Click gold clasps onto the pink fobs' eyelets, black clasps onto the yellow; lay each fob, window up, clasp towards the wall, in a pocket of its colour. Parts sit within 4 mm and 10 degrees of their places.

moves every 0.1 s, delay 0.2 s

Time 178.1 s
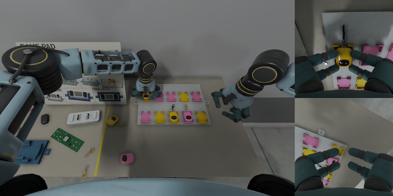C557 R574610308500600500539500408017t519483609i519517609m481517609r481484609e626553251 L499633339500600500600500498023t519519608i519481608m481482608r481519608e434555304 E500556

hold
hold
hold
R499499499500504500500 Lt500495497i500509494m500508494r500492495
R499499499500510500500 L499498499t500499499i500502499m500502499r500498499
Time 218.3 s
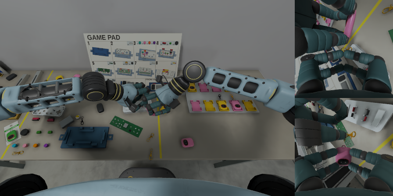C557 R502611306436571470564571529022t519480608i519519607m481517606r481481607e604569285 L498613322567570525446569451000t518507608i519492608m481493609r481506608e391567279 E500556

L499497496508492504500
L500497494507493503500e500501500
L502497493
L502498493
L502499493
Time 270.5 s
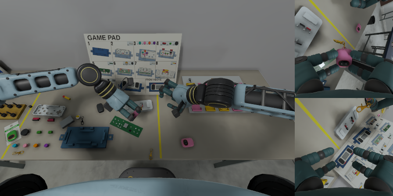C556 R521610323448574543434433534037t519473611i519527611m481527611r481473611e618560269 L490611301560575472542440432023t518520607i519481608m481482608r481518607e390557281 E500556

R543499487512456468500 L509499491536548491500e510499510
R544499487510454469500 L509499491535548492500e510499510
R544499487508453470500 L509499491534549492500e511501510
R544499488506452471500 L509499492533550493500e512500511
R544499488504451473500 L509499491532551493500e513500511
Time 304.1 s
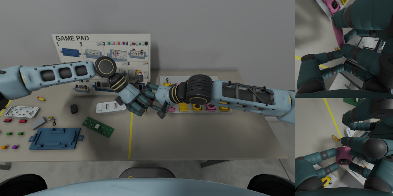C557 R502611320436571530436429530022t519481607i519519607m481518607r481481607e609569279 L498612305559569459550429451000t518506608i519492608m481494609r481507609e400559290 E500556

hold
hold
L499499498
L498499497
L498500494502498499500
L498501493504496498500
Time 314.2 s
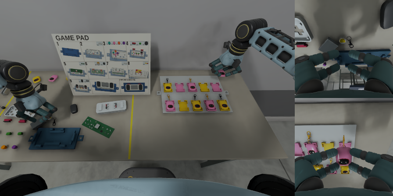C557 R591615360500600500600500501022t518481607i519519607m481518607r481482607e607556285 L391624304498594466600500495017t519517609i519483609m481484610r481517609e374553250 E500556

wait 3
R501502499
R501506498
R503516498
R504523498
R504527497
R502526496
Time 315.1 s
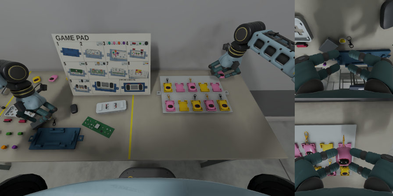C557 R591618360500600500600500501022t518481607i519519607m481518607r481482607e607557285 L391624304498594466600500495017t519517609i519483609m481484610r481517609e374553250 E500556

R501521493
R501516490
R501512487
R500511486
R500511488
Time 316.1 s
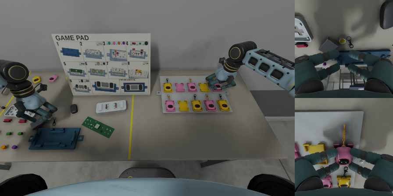C557 R592633354500600500600500501022t518481607i519519607m481518607r481482607e610563281 L391624304498594466600500495017t519517609i519483609m481484610r481517609e374553250 E500556

hold
hold
hold
R500499499t500507495i500488492m500489492r500511493 L500499500500501501500
R500498499t500502499i500496498m500496498r500504498 L500499500499504501500
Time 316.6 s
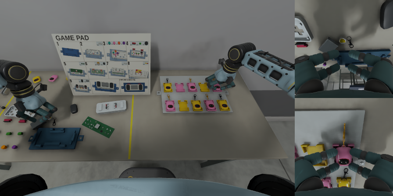C557 R592634354500600500600500501022t518481607i519519607m481518607r481482607e610563281 L391624304498594466600500495017t519517609i519483609m481484610r481517609e374553251 E500556

Rt500499500i500501500m500501500r500499500 L499499502499510501500
R501497499t500497500i500503500m500503500r500497500 L498500503498517501500
R501496499t500496501i500504501m500505500r500495500 L498500504497522502500e503498514
R500494499t500494503i500507503m500508503r500493503 L498500505495525502500e504496518
R500484499500499500500t500495504m500506504r500494504 L497499505494526502500
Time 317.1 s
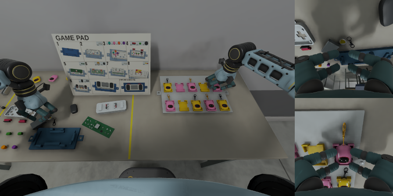C557 R592633354500600500600500501027t518478607i519521608m481520607r481480607e610563281 L390625305491593465598501478017t519517609i519483609m481484610r481517609e375553253 E500556

R498472498500498500500i500504503 L497500505493525502500
R492459495500491500500m500502502r500497502 L497505504494521502500
R482451491500481500500 L498510502496516502500
R468453485500466500500e504484498 L499518500498509501500
R456461479499453500500e501485501 L500523500
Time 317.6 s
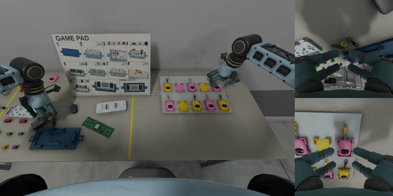C557 R590623353500600500600500507037t518473611i519527611m481527611r481474611e611561280 L388626307477590462586501449017t519517609i519483609m481484610r481517609e377552259 E500556

R448474475499444500500e498490504 L500523500500502500500
R444486474499440500500e496495505 L500519499
R443495473499438500500 L500511499500500500500
R442498473499438501500 L500505500
R442500473499438501500 L501502503500499500500
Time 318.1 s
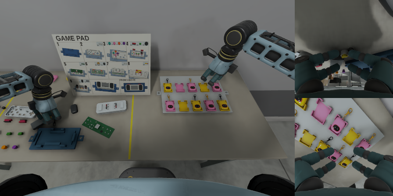C557 R571610345501600501570499571038t518473611i519527611m481527611r481473611e612555279 L388635308474589462583500444017t519517609i519483609m481484610r481517609e378554262 E500556

R441500473499438501500 L500501508500498500500i500500501
R442500474499438500500e482500518 L500501515500495500500
R442500474499438500500e477499521 L500501521500492500500t500501501
R442500474500438500500e475500521 L500502525503486499500
R442500473500438501500e471500522 L500502527506480498500
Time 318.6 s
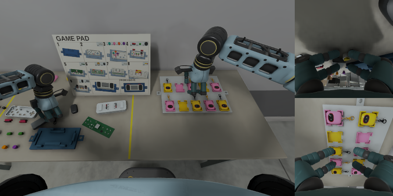C556 R543610333501600500477500597038t518473611i519527611m481527611r481473611e604556287 L388635312476589461585500448016t519516608i519484608m481484610r481517609e380555267 E500556

R443500473499438501500 L499503525508476498500t500501502i500498502
R444499473499439501500 L499503521508476498500
R447499475499443500500 L499503514507482498500
R452500478500449501500 L500502509505488499500i500498502
R465500484500463501500 L500498504
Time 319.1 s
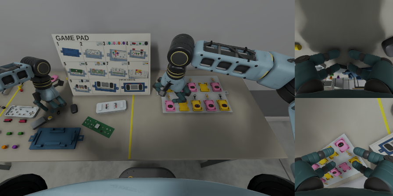C556 R521610323501600500413500549038t518473611i519527611m481527611r481473611e594556295 L388635322490593464596500473016t518516609i519484609m481484610r481517609e382556271 E500556

R479500490500477501500 L500492502
R490500495500489501500 L501480500500498500500i500498502
L503467498502496500500i500499500
L508461496506489500500t500500499i500501499
R501499498500500500500 L512465494510481501500
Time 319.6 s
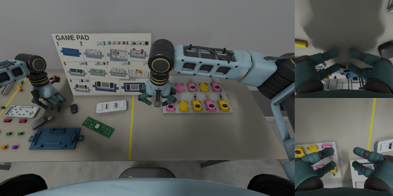C557 R510610317500600500400500507038t518473611i519527611m481527611r481473611e584557299 L389630323494594467598500482019t519517610i519482610m481484610r481517609e382554268 E500556

L514482493512476500500
L514500494512476499500
L510512495508482499500
L506515497504490499500
L503511498
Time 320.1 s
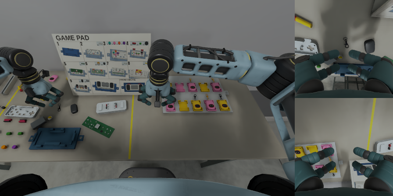C556 R510610317500600500400500507038t518473611i519527611m481527611r481473611e584557300 L393623322501598480600501509018t518517609i519483609m481484610r481517609e377552260 E500556

hold
hold
hold
L501499499
hold
hold
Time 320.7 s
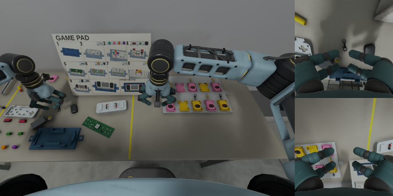C557 R510610317500600500400500507038t518473611i519527611m481527611r481473611e584557299 L394627321502598482599500515018t518517609i519483609m481484610r481517609e377553258 E500556

L500500500500498500500
L498503500499495500500
L496508500496491499500e503499509
L494514500494488498500
L494518501494489498500
L495519500496491499500
L498516500498495500500
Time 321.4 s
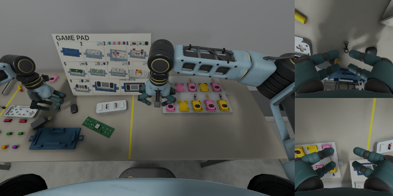C557 R510610317500600500400500507038t518473611i519527611m481527611r481473611e584557299 L393630322505598479597500523018t518517609i519483609m481484610r481517609e378553261 E500556

L500511499
hold
L501502499
hold
L500501500
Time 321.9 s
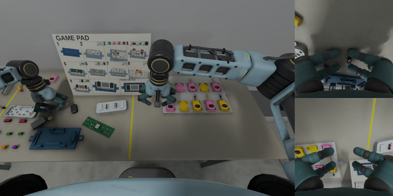C556 R510610317500600500400500507038t518473611i519527611m481527611r481473611e584557300 L392636322508597476595500531017t518517609i519484609m481484610r481517609e379555264 E500556

Lt500500501i500499501
L500500500
L500496500
L500489499
L502476499501498501500
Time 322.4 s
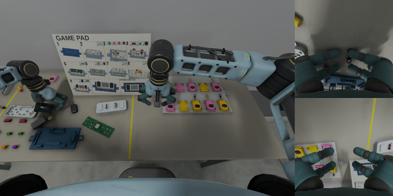C556 R509610317500600500400500507038t518473611i519527611m481527611r481473611e584557300 L391636322508597476595500531016t518516609i519484609m481484610r481517609e379555264 E500556

L506466500502494502500
L512468501505489502500
L515478502506485503500
L513494501505488502500
L508504501503493501500
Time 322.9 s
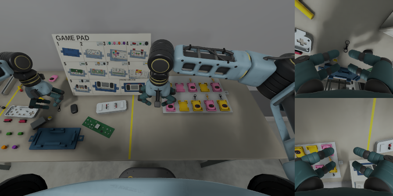C557 R510610317500600500400500507038t518473611i519527611m481527611r481473611e584557299 L394625323508598482591501541017t518517610i519483609m481484610r481517609e377553259 E500556

L504507500
hold
L501502499
hold
hold
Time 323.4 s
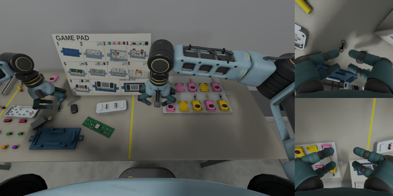C557 R510610317500600500400500507038t518473611i519527611m481527611r481473611e584557299 L396627323508598484588500547017t518517610i519483609m481484610r481517609e377553259 E500556

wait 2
L500501498500501500500
L500504498500503500500
L500511497500505500500
L500518497501506500500
L500522497
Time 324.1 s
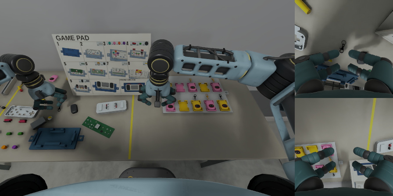C557 R510610317500600500400500507038t518473611i519527611m481527611r481473611e584557299 L396629323508598484590500544017t518517610i519483609m481484610r481517609e377553259 E500556

L500521498
L500515499
L500508499
L501503499
hold
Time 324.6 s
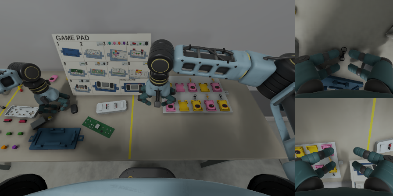C557 R510610317500600500400500507038t518473611i519527611m481527611r481473611e584557299 L396636323507599484591500541017t518516609i519483609m481484610r481517609e378555260 E500556

hold
Lt500495500i500505500m500506499r500495500
L500501499499500500500
Lr500495500
Lt500496501i500504501m500505500r500495500
Lt500496501i500504501m500505500r500495500
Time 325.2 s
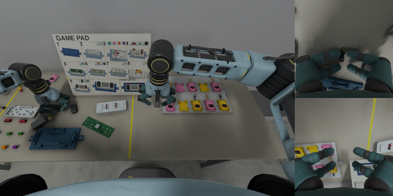C556 R509610317500600500400500507038t518473611i519527611m481527611r481473611e584557300 L396636323507599485591500541010t518513608i519487608m481487609r481514609e378555260 E500556

Lt500496501i500504501r500495500
L501501498t500496501i500504501m500505500r500495500
Lt500496501i500504501r500496500
Lt501500500i500501500m500501499r500499499
Lt500499498i500503498m500502497r500497497
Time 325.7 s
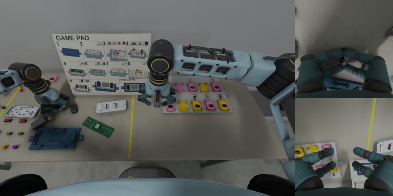C556 R509610317500600500400500507038t518473611i519527611m481527611r481473611e584557300 L395636323507599485591500541000t518507609i519492608m481493609r481507609e378555261 E500556

hold
Lt500498499m500504498r500496497
Li500503499
hold
hold
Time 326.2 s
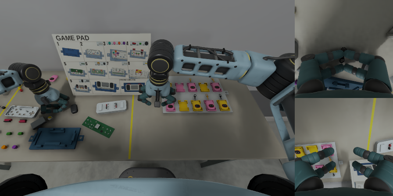C556 R509610317500600500400500507038t518473611i519527611m481527611r481473611e584557300 L395636323507599485591500541000t519507608i519492608m481494608r481507609e378555260 E500556

hold
R501500502502500500500 L501497499
R501500506505500500500 L501491499
R501499515513500499500 L502477499
R501499523520500499500 L506462498500502499500e497490495
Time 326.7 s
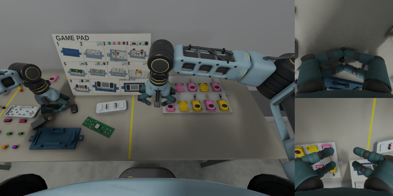C557 R510610318500600501400500507038t518473611i519527611m481527611r481473611e584556299 L396636323507599484591500541000t519506609i519492608m481494609r481507609e378555260 E500556

R501501528525500499500 L519450496500507494500e497487494
R501503528525500499500 L535444494500512489500
R501505522520499499500 L554443492500518483500
R501506513513499499500 L568447490501523478500
R501506506 L576460489502526475500
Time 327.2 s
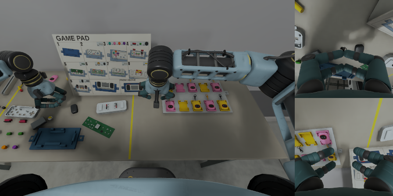C557 R510611329502595530400500507038t518473611i519527611m481527611r481473611e584555300 L403619322513598484594492533000t519506609i519492609m481494609r481507609e376551257 E500556

L579474488504527474500
L580487487506527473500
L581494487508526472500
L582498487509525472500e508505520
L581500488510523472500e510506522
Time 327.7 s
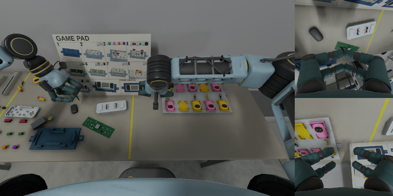C557 R510613332503593537400500506038t518473611i519527611m481527611r481473611e584556300 L432606318536591480593463499000t519506609i519492609m481494609r481507609e377551260 E500556

L575500488511520473500e512508523
Re501498500 L566500489511517476500
L548500492508512482500
L530500495506507488500
hold
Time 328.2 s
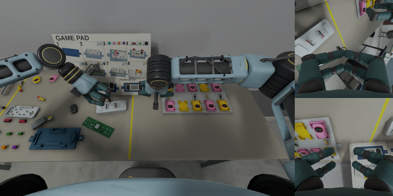C557 R510612332503593537400500506038t518473611i519527611m481527611r481473611e583555300 L465605313561575475566435464000t519506609i519492609m481494609r481507609e381553269 E500556

L506500498
hold
hold
hold
B500501500
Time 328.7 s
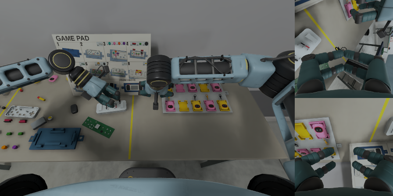C557 R510613332503593537400500506038t518473611i519527611m481527611r481473611e584555300 L472605312567570475557430456000t519506609i519492609m481494609r481507609e383555271 E500556

B500505500
B501511500
B502518500
B502524501
B502529501
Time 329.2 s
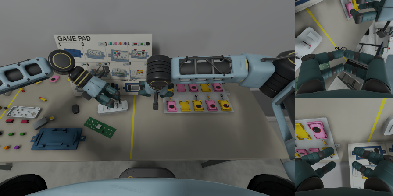C556 R509613332502593537400500506038t518473611i519527611m481527611r481473611e584555300 L472605312567570475557430456000t519506609i519492609m481494609r481507609e383555271 E500556

B503534501
B504539500
B504544500
B504548501
B504552501
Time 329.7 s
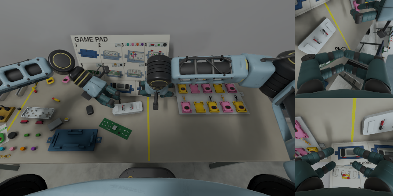C557 R509613332502593537400500506038t518473611i519527611m481527611r481473611e585555300 L472605312567570475557430457000t519506609i519492609m481494609r481507609e385555271 E500556

B505556501
B505559501
B505562501
B505564501
B506565501
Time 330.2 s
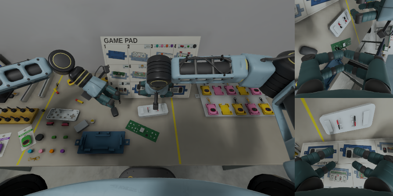C557 R509613332502593537400500506038t518473611i519527611m481527611r481473611e583555300 L472605312567570475557430457000t519506609i519492609m481494609r481507609e382555271 E500556

B506566501
B506567501
B506567501
B506566501
B505565501
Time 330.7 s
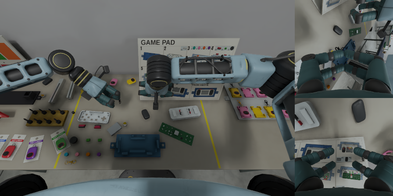C557 R510613332503593537400500506038t518473611i519527611m481527611r481473611e587555299 L472605312567570475557430457000t519506609i519492609m481494609r481507609e386555270 E500556

B505563501
B505561501
B505559501
B505556501
B505552501
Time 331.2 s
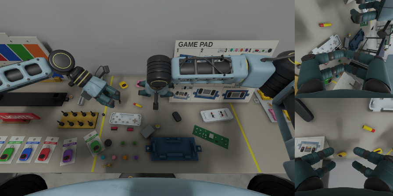C557 R510613332503593537400500506038t518473611i519527611m481527611r481473611e584555300 L472605312567570475557430457000t519506609i519492609m481494609r481507609e383555271 E500556

B504548501
B503544501
B503539501
B503534500
B503528500
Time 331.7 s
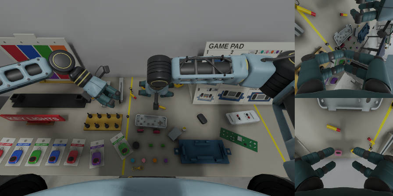C557 R510613332503593537400500506038t518473611i519527611m481527611r481473611e584555300 L472605312567570475557430456000t519506609i519492609m481494609r481507609e383555271 E500556

B502523500
B502517501
B501511500
B500505500
hold
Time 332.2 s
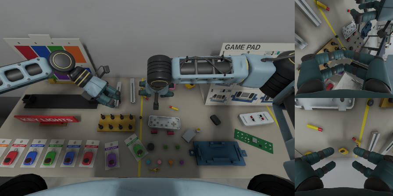C557 R510613332503593537400500506038t518473611i519527611m481527611r481473611e585555299 L473605312567570475557430457000t519506609i519492609m481494609r481507609e384555271 E500556

hold
hold
hold
R499500505
R499499512
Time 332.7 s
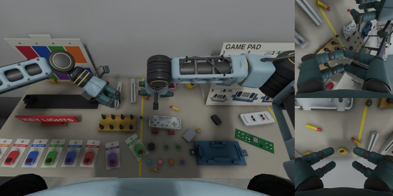C557 R509613332503593537400500506038t518473611i519527611m481527611r481473611e583555300 L472605312567570475557430457000t519506609i519492609m481494609r481507609e383555271 E500556

R498500529
R496501544500501500500
R495508549
R496515544
R498523529501501501500
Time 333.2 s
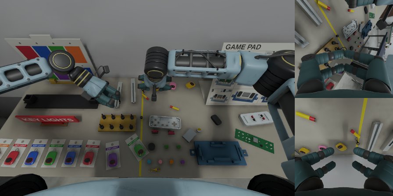C557 R508613342503593537400501507038t518473611i519527611m481527611r481473611e581555301 L472605312567570475557430457000t519506609i519492609m481494609r481507609e383555271 E500556

R500525515
R501521505
R501513501
hold
R500502499
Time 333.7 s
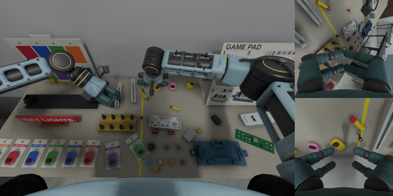C557 R507623352503593537400500508038t518473611i519527611m481527611r481473611e575560301 L472605312567570475557430456000t519506609i519492609m481494609r481507609e383555271 E500556

hold
hold
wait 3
R507500499 L497499499501500502500
R513500499 L490499498502500505500
R513500499501499500500e510496498 L475499496505500512500
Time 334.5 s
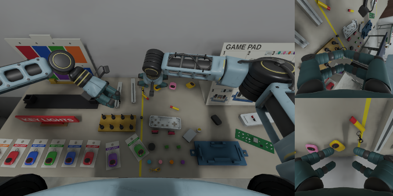C557 R508623352503593537400500508038t518473611i519527611m481527611r481473611e576561301 L472605312567570475557430456000t519506609i519492609m481494609r481507609e383555271 E500556

R510499499 L460498495507500519500
L446498493510500526500
L438498493511500530500
L434498493512501532500
L434498493511501533500
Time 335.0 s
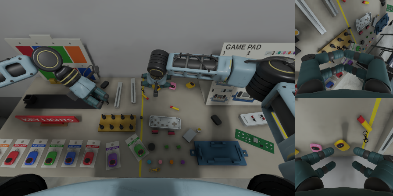C557 R511623352502593538400500507038t518473611i519527611m481527611r481473611e579559301 L454605310545588484573454450000t519506609i519492609m481494609r481507609e378551262 E500556

L438501493511500531500
L445505494509500528500
L460510495507500520500
L476513496504500513500
L489511498502500507500
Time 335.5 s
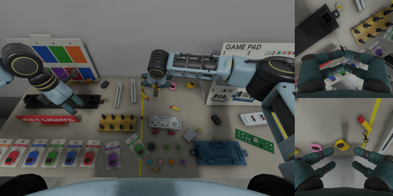C557 R511623353503593538400500507038t518473611i519527611m481527611r481473611e579559301 L428607308506600498584494446000t519506609i519492609m481494609r481507609e375550251 E500556

hold
L499502499
hold
hold
hold
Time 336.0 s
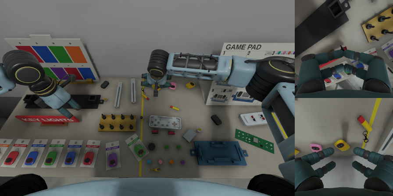C557 R511623352503593538400500507038t518473611i519527611m481527611r481473611e579559301 L425610308500600500584500446000t519506609i519492609m481494609r481507609e374551250 E500556

R501500502t500504498i500496498m500497498r500504498
R502502505t500510498i500490498m500491498r500510498
R502506512m500491498
R503510520t500502498i500497498m500496498r500504498
R503513527500500500500t500506496i500490494m500490494r500510494
R504514530t500503499i500496498m500496498r500504498
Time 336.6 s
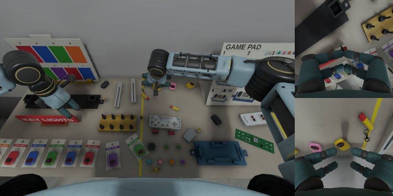C557 R512625355503593538400500507021t518482610i519519610m481520610r481481609e577561301 L425610308500600500584500446000t519506609i519492609m481494609r481507609e374551250 E500556

R503515529500500500500t500507497i500491495m500491495r500509495
R503515525t500498501i500502502m500502502r500498502
R503514517t500498502i500503503m500503503r500497503
R502513509
R502509502m500502502
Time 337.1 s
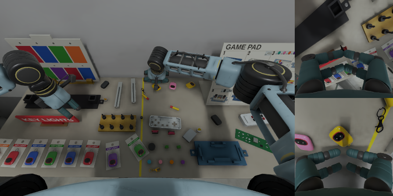C557 R513631366503593537400500507010t518486607i519512606m481513606r481488605e572563302 L425610308500600500584500446000t519506609i519492609m481494609r481507609e374551250 E500556

R500505499
R499502495
R499501492
R499500488
R498499487
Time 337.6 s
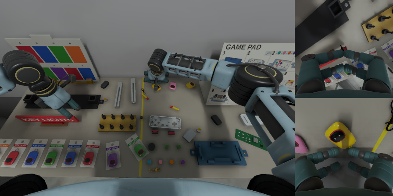C557 R512635368503593537400500507017t518483609i519516609m481516609r481484609e570566302 L425610308500600500584500446000t519506609i519492609m481494609r481507609e374551250 E500556

R498499489
hold
R500494497
R501488498t500494500i500506500m500506500r500494500
R501475496499502501500t500490502i500511502m500511502r500489502e504487502
